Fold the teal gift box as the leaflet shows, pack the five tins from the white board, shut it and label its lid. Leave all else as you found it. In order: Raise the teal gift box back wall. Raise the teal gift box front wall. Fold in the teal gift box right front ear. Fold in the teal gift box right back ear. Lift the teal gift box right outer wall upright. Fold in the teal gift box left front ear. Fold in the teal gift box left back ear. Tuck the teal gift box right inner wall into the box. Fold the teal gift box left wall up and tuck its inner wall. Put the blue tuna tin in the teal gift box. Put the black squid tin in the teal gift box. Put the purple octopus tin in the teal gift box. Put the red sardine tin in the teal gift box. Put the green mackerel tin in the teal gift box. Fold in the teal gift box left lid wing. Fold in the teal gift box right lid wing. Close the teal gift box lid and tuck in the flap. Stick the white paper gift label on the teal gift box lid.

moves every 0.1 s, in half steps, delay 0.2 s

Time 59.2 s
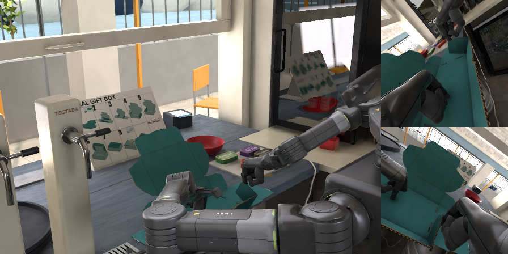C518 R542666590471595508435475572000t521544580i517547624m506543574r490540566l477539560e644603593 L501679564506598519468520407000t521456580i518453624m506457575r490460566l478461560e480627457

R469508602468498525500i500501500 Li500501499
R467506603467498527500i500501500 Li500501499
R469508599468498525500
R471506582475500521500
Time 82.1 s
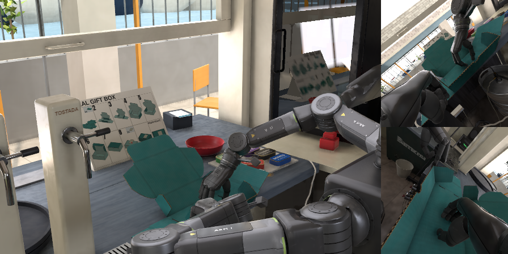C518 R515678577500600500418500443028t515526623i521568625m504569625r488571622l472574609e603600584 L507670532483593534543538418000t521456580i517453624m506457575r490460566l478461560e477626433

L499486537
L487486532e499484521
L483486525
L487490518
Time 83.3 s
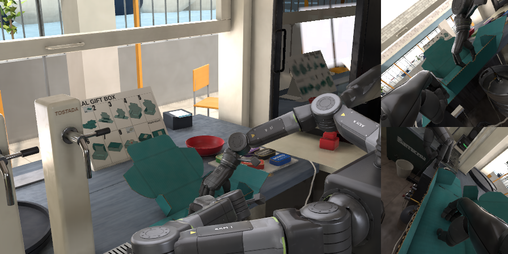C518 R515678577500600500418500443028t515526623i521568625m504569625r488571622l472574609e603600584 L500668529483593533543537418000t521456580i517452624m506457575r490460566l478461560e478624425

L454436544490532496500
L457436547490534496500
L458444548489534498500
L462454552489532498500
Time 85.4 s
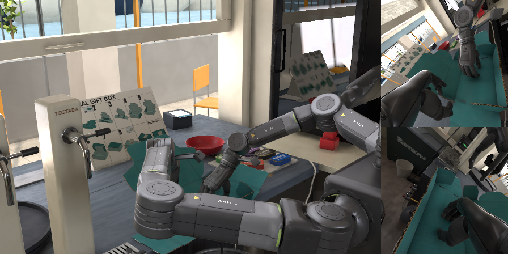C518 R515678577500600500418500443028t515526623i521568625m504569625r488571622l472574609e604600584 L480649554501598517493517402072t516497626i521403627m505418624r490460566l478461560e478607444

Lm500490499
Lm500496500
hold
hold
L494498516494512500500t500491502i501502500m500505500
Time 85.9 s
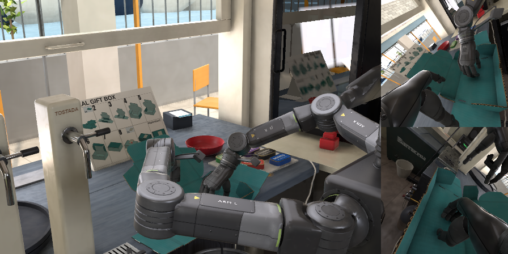C518 R515678577500600500418500443028t515526623i521568625m504569625r488571622l472574609e604600584 L480649554501598517493517402096t515512623i523398626m506394625r490460566l478461560e478607444

L487498532489526503500t500488502i501508500m500511500
L485500543486536503500t500487501i500508500m500511500
L485500543486538503500t500489500m500512500
L483500542486536503500t500491500i500506499m500512500
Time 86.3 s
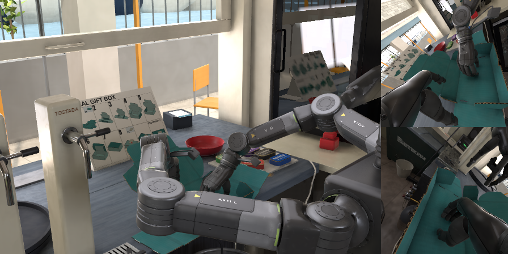C518 R515678577500600500418500443028t515525623i521568625m504569625r488571622l472574609e604600584 L478649558502599511479512403081t515501625i524407627m506403625r490460566l478461560e479609453

L483502539487534505500t500490500i500509500m500512500
L486514536489532503500t500490500i500509500m500511500
L490530529492526503500t500498500i500509500m500505500
L495546517494516503500t500498500i500502500m500504500
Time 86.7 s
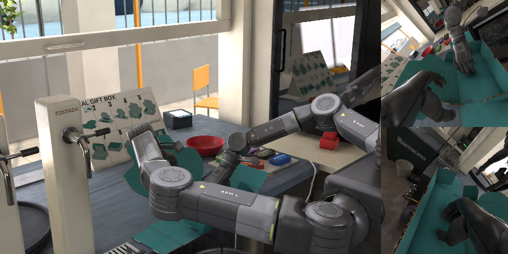C518 R515678577500600500418500443028t515526623i521568625m504569625r488571622l472574609e603600584 L474650565502600502456503410058t515489625i523415626m506417626r490460566l478461560e485611472

L499552507t500502500m500501500
L500556500t500492499i500502499m500505499r500500499l501499499
L499552499t500500499m500501500l501500500e497518500
L500534500t500495499m500503499e500512500
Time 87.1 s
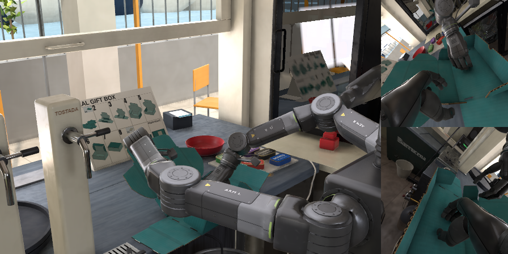C518 R515678577500600500418500443028t515526623i521569625m504570625r488571622l472574609e604600584 L473660568501600500450500414053t515487625i523419626m506421625r490460566l478461560e488616478

Lt500501500m500498500
L503500500i500499500
hold
hold
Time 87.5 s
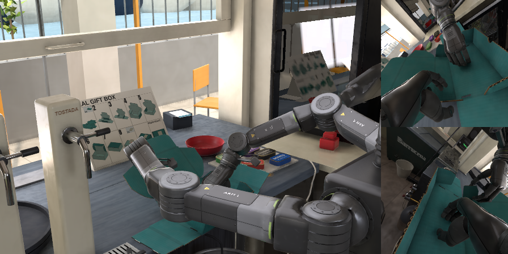C518 R515678577500600500418500443028t515526623i521569625m504569625r488571622l472574609e604600584 L473665568501600500450500414049t515485624i523421625m506421625r490460566l479461560e487617478

L503498503t500495500i500504500m500504500
L504498504
L506498505t500495500i500505500m500505500
Lt500496500i500504500m500504500
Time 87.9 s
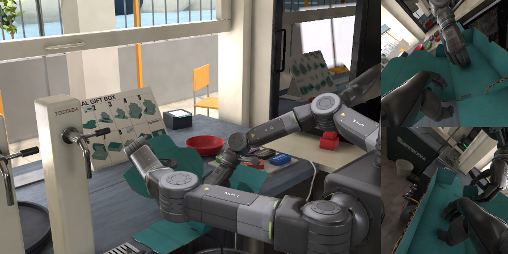C518 R515678577500600500418500443028t515526623i521569625m504569625r488571622l472574609e603600584 L473665568501600500450500413044t515482624i523423625m506424625r490460566l479461560e487617478

L504498504t500496500i500504500m500504500
Li500504500m500504500
L504500504t500496500i500504500m500504500
L506500503t500496500i500504500m500504500
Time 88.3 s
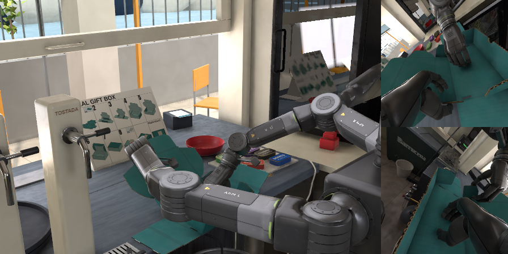C518 R515678577500600500418500443028t515526623i521569625m504569625r488571622l472574609e603600584 L474665568501600500450500413035t515478624i523428625m506428625r490460566l479461560e488617478

L506500503t500496500i500504500m500504500
L504498504t500496500i500504500m500504500
L504498504t500496500i500504500m500504500
Lt500495500i500504500m501504500
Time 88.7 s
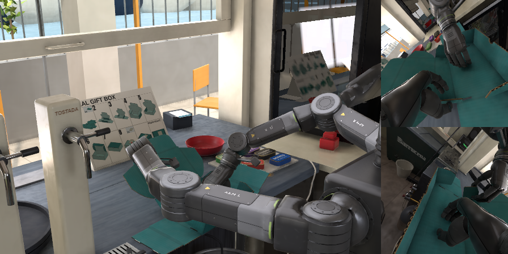C518 R515678577500600500418500443028t515526623i521569625m504569625r488571622l472574609e603600584 L474665569501600500450500413026t515474624i523433625m506433625r490460566l479461560e488618479

L504500501t500495500i500504500m501504500
L504500501t500495500i500504500m500504500
L513500495505498510500t500495500i500504500m500505500
L524502489508496521500t500495500i500504500m500505500
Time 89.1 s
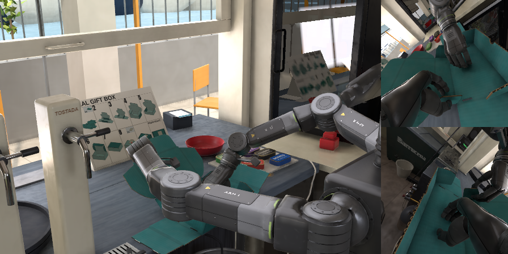C518 R515678577500600500418500443028t515526623i521569625m504569625r488571622l472574609e603600584 L475665569501600500450500413016t515469625i523438625m507438625r490460566l479461560e488618479

L531504485512490528500t500495500i500504500m500505500
Re496506499 L535506486512482528500t500495500i500504500m500505500e474468440
L535510486512476528500t500494500i500504500m500505500
L535512489511476529500t500494500i500504500m500505500
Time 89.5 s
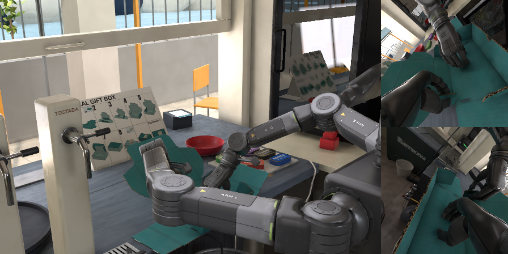C518 R515678577500600500418500443028t515526623i521568625m504569625r488571622l472574609e603600584 L479666567484599506456498410005t515464625i524443625m506444625r490460566l479461560e483614468

L532516492508476529500t500500499i500505500m500500499
L531518493508478529500t500498499m500502499
L527520492508484527500t502485495i499503498m499507497r500500499l500499499
L522520491507490525500t503475491i498507496m499511495r500500497l500500498
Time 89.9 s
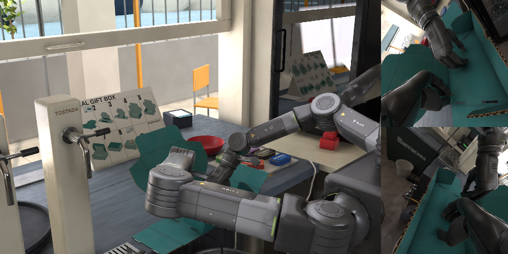C518 R515678577500600500418500443028t515526623i521568625m504569625r488571622l472574609e603600584 L484669565464593508472497404002t514463625i524448625m507445625r490460566l479461560e482606464

L515516492505494518500t505469486i497510494m498515492l501500497
L511514494502498513500i497511495r500500497l501500497e503500508
L507508495t505472487r500500497
Lm500516492r500500497l501500498
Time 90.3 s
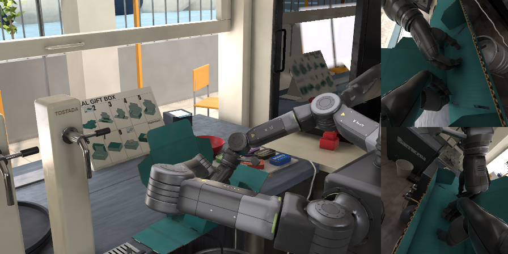C518 R515678577500600500418500443028t515526623i521568625m504569625r488571622l472574609e603600583 L487672564451587509476497403000t513459624i522448624m505446626r490460563l479461557e482606465

Li499512495r500500497l500500498
hold
Lt509472487r500499497l500500498
hold
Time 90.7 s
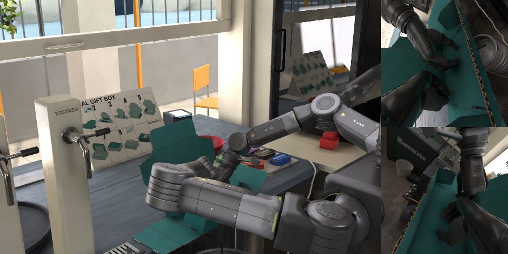C518 R515678577500600500418500443028t515526623i521569625m504570625r488571622l472574609e603600583 L487673564451586509476497403000t511460624i524449624m501446625r490460560l479461554e482606465

Lm504516491l500499498
L501502499
L503506497r500499499
L507510495i496511494m499514492l500499499
L507512495
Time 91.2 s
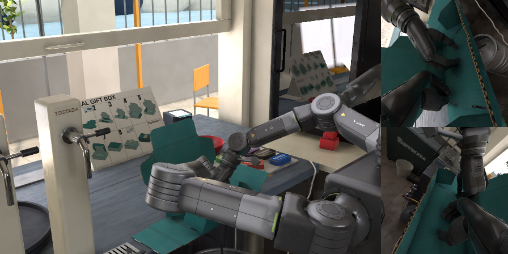C518 R515678577500600500418500443028t515526623i521569625m504569625r488571622l472574609e603600583 L487673563450586509476497403000t513460624i525449624m507446625r490459557l478460552e482606465

L508512494r499499499l500499499
L507512495
L508508497
hold
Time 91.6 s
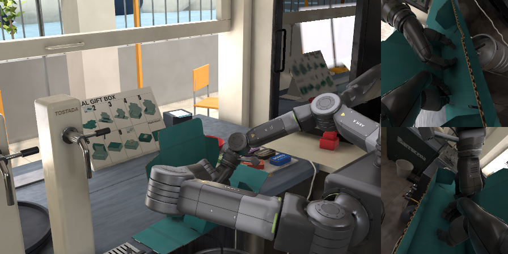C518 R515678577500600500418500443028t515526623i521568625m504569625r488571622l472574609e603600583 L488675562450586509476497403000t513460624i524449624m509447625r490458556l478459551e482607464

L506502500
Lt508471487m496513494r500499500
hold
R507504501t500497501i500503501m500502501r499501500l500501500
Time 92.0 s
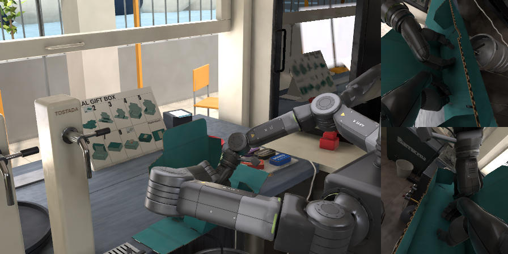C518 R515678577500600500418500443028t515526623i521568625m504569625r488571622l472574609e603600583 L488676562450586509476497403000t513460624i524449624m509447624r490458556l478459551e482607464

R507470501t500491501i500508501m500508501r499506500l501504501
R507432501t500485501i500515501m500512501r500513500l500511501 Lt511470486m502514493
R503400500t500484500i500516500m500515500r500514500l501513500
R507398498t500488500r500511500
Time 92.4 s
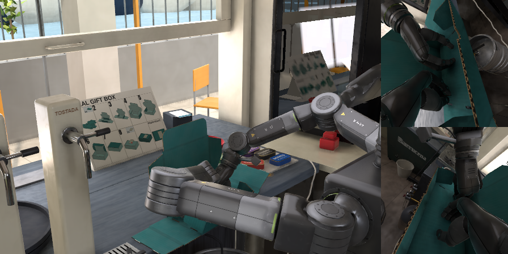C518 R516676578501600500418501443038t515520624i521574626m504574626r487575622l473577610e604596583 L489676563450586509476497403000t512460624i524449624m503447625r490457556l478459551e482607464

R511400502501500501500l500505499
R526414519499502504500l500503499
R554442545495504512500m500501500
R579472568491506516500
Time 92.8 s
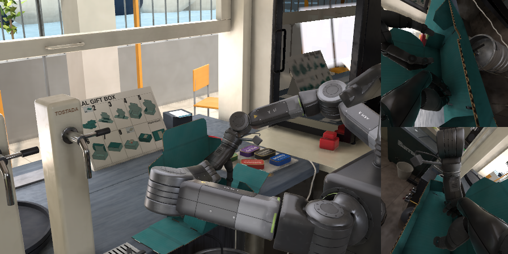C518 R517656578500600501418501443066t515506625i521587626m504587626r487588622l473589609e610586582 L488676562450586509476497403000t512460624i524449624m503447625r490457556l478459551e482607464

R594490581489508517500
R595496583491508519500
R594500581491508519500
R592500577491506519500
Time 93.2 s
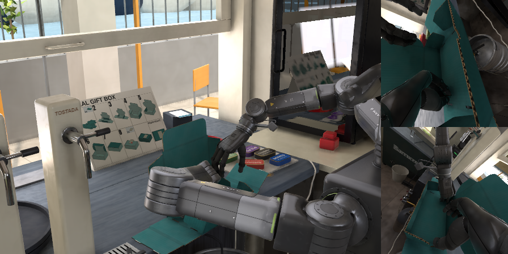C518 R531651592490599496416489447067t515506625i521587625m504587626r487588622l473589609e630590589 L488676563450586509476496403000t512460625i524449624m503447625r490457556l478459551e482607464

R592500577489506517500
R589498577492508517500 Li496512494m502514492
R591498578492508517500
R584508572492508517500
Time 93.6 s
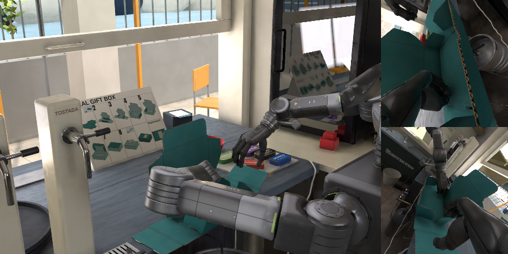C518 R549651607477597490416475452067t515506625i521587625m504587626r487588622l473589609e648599592 L488676563450586509476496403000t512460625i524449624m503447625r490457556l478459551e482607464

R560536553492506514500 Li498512495m500513493
R538562535495506512500
R525572526496504510500e500540506
R518568519498504509500 Li499511495m496511495
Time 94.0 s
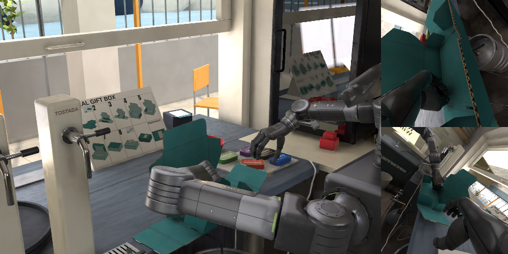C518 R563655620465593487417463458067t515506625i521587625m504587626r487588622l473589609e657608592 L489676563450586509476496403000t514460625i521448624m508448625r490457556l478459551e482607464

R502552504497500506500
R485536489500498503500
R477526481500496500500 Lm499513493
R475512477500496500500
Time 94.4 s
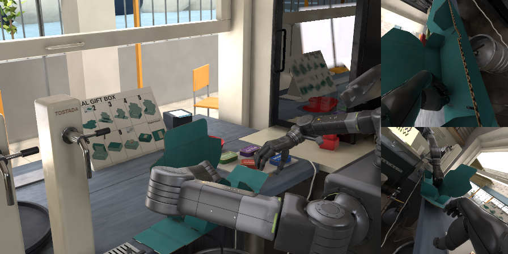C518 R565668624460591485419458460067t515506625i521587625m504587626r487588622l473589609e656613593 L489676563450586509476496403000t514460625i521448624m506447625r490457556l478459551e482608464

R472484474500496500500
R475460471500504500500
R483458468499518501500
R495472470496528502500
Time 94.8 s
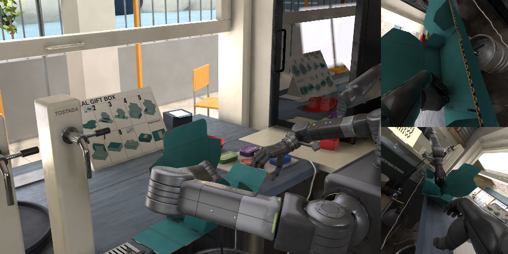C518 R560668620461590484420458458067t515506625i521587625m504587626r487588622l473589609e654613593 L489676563451586509476496403000t514460625i521448625m505448625r490457556l478459551e482607464

R501484479
R501492490499508501500
hold
hold
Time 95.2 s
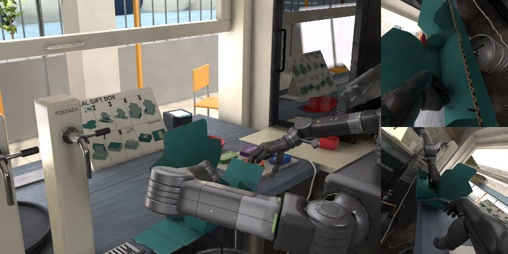C518 R559663615458590488415456470067t515506625i521587625m504587626r487588622l473589609e661610592 L489676562450586509476496403000t514460625i521448625m505447625r490457556l478459551e482608464

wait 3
R500496494
hold
R501496496 Lt508470486
hold
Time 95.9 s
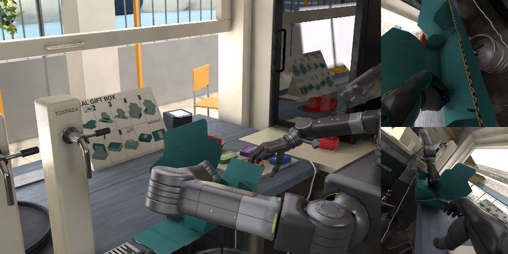C518 R559663615458590488415456470067t515506625i521587625m504587626r487588622l473589609e661610592 L489676563450586509476496403000t514460625i521448625m505448625r490457556l478459551e482608464

hold
R499488483499514501500
R497480470494530503500
R497478459493540505500
R493484458494542503500
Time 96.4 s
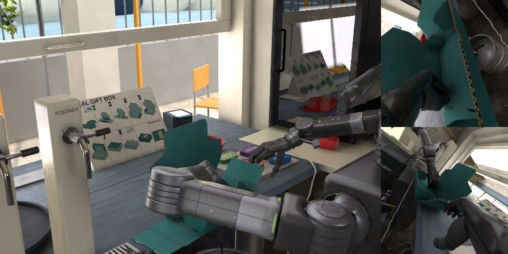C518 R559662614457589489414455476067t515506625i521587625m504587626r487588622l473589609e665609590 L489676563451586509476496403000t514460625i521448625m505448625r490457556l478459551e482608464

R491488456494542503500
R490488458494540503500
R489490462494536503500
R489490468496530504500i501500500
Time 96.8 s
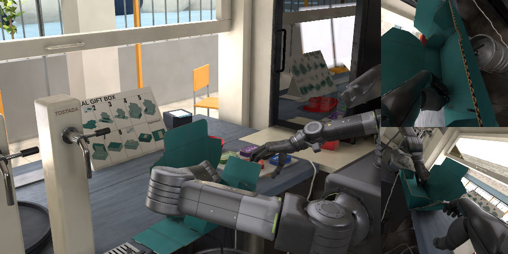C518 R557660607453588498412453503067t515506625i521587625m504587626r487588622l473589609e672603587 L489676563450586509476496403000t514460625i521448625m505447625r490457556l478459551e482608464

R490494469496528504500e487466496 Lt507470486
R489496465494532503500e486482501
R486500462494538500500e480494506
R484500458494540500500i500501500e475510512
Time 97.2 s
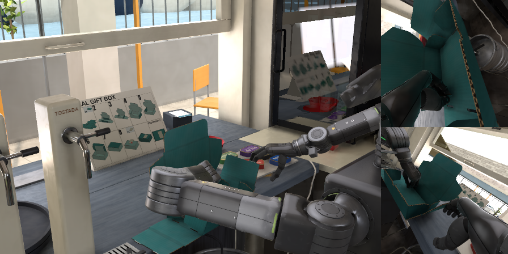C518 R555658601451587505416451523067t515506625i521587626m504587626r487588622l473589609e670596586 L489676563451586509476496403000t513460625i521448625m505447625r490457556l478459551e482608464

R483500457494540503500e468522517
R483500457494540503500e457528520
R480502460494540503500e443532524
R480502463494540503500e430534523
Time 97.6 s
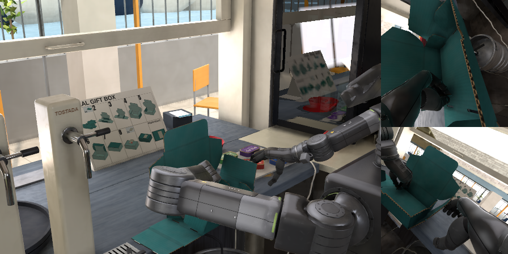C518 R552659594452587515426451547067t515506625i521588626m504587626r487588622l473589609e664599589 L489676563450586509476496403000t513460625i521448625m505447625r490457556l478459551e482608464

R479504461496542504500e412526522
R480504463494542503500i500499500
R477502463494542503500
R477502466494540503500
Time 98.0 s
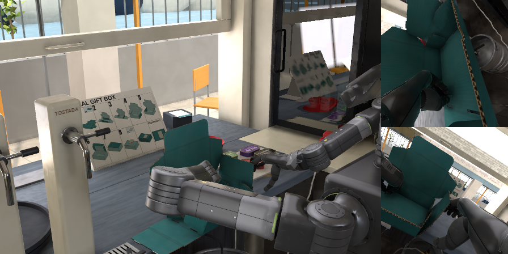C518 R549660587456586524444452568067t515506625i521588625m504587626r487588622l473589609e648604593 L489676563450586509476496403000t513460625i521448625m505448625r490457556l478459551e482608464

R477504466494542503500
R478504468494542503500e385502486
R478504471496540504500e395498482 L500500497
R485500481499526501500 L500508497
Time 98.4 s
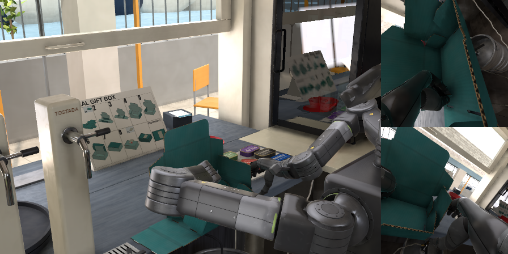C518 R545661581462587531466455583067t515506625i521588625m504587626r487588622l473589609e627606593 L489676563450586509476496403000t513460625i521448625m505447625r490457556l478459551e482608464

L500514497
R500496500500502500500 L501518499
L501520499
L501520499
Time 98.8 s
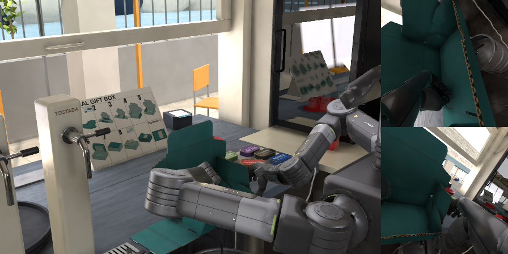C518 R543662577466587535479456587067t515506625i521588625m504587626r487588622l473589609e618606590 L488677562450586509476497403000t513460625i521448625m505448625r490457556l478459551e482609465

hold
hold
Lt506471486i499511495
hold
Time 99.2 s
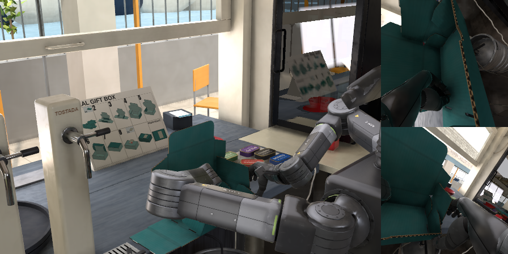C518 R543661578466587535479456587067t515506625i521588625m504587626r487588622l473589609e618606590 L489677563450586510476497403000t513460624i521448624m505448624r490457556l478459551e482609465

R497500503
R497500506
hold
R499500501
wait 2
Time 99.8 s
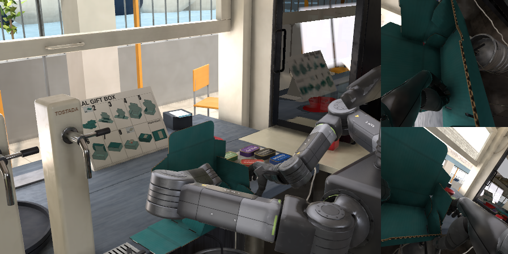C518 R543662578466587535479456587067t515506625i521587625m504587626r487588622l473589609e618606591 L489677563450586510476497403000t512460624i521448624m505448624r490457556l478459551e482610465

R493500496509510502500i500500499
R487502491519518506500
R481502491523520508500
R481500496521516506500
R482498505520512505500e451496476
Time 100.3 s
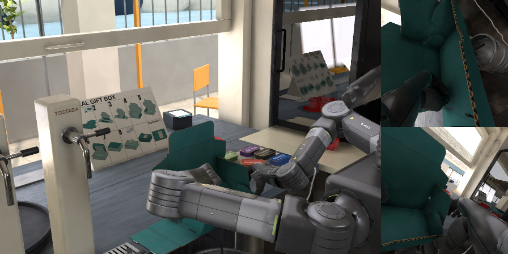C518 R541662578466582546489448584067t515505624i521588624m504587626r487588622l473589609e609609588 L489677563450586510476497403000t512460624i521448624m505448624r490457556l478459551e482610465

R482498508517510505500i500499501e451472474
R486496506511506502500t501501500e464470477
hold
hold
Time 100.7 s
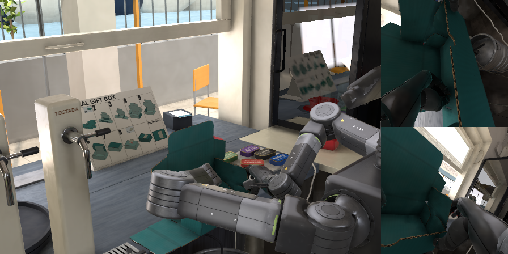C518 R538661579467575557496438579067t514505624i520587625m504587626r487588622l473589609e601606583 L489677563450586510476497403000t512460624i521448624m505448624r490457556l478459551e482609465

R500498503
Rt502502500i501500500
R499498501501492501500
R496498502504478504500
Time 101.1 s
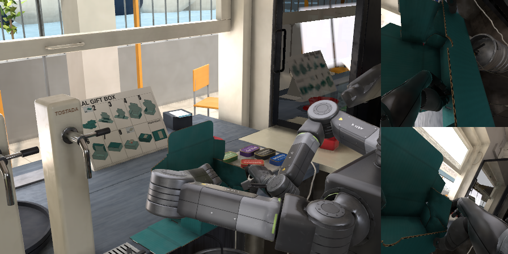C518 R538661579468575557496438579067t515505624i521587625m504587626r487588622l473589609e600605583 L489678563450586510476497403000t512460624i521448624m505448624r490457556l478459551e482609465

R493498505504466504500
R492500503501460501500e546470518
R490500502496458499500e563478523
R487502502490458496500e579498529
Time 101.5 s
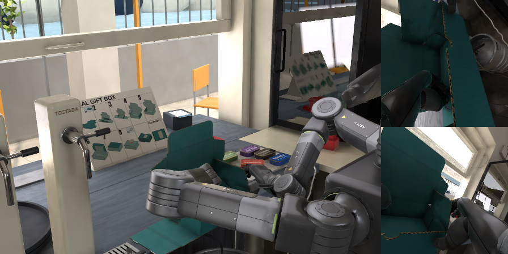C518 R537661579456573552483436575067t515505624i520588625m504587626r487588622l473589609e607602586 L489678563450586510476497403000t512460624i521448624m505448624r490457556l478459551e482609465

R486502503487466488500t501502500e583514531 L500516494
R486502503486476479500i502498501e559504519 L498510496
R485506502486484474500e528488505 L498502496
R483506501487490469500i503497501 L497496497
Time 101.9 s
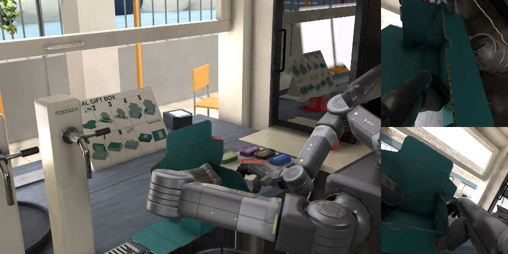C518 R535662580451580536462444574067t516506624i520590625m504587626r487588622l473589609e620603591 L489677563450586510476497403000t512460624i521448624m505448624r490457556l478459551e482609465

R484510499490494469500t500502500i503496500 L499494499
R489512498493496472500i502495500
R496514496498498476500t499500500
R499514499501500479500t499499500i500496500
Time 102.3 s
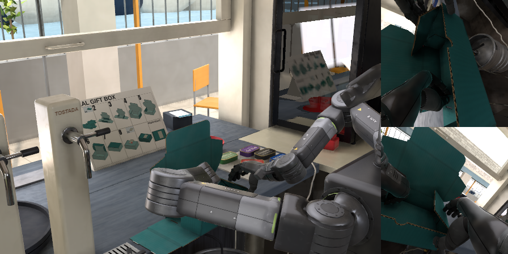C518 R533663580465589529450456575066t516507624i522589625m504587626r487588622l473589609e620598590 L488677562450586509476496403000t513460624i522447625m505448625r490457556l478459551e482608464

R500514497501500484500
R501514499
R503512500497500494500
R503512500i499497500
